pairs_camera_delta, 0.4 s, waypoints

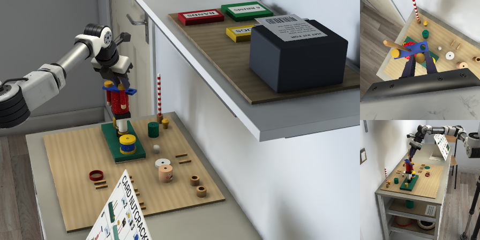R -181 -113 1860, 23 55 80, 89 22 -40, 25. Base. Camera 1044, -1 -88 -48

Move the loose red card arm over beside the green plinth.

position x=-1 y=+16 z=+8 grip=-2 | base forward=+0 left=+0 turn_left=+0.0
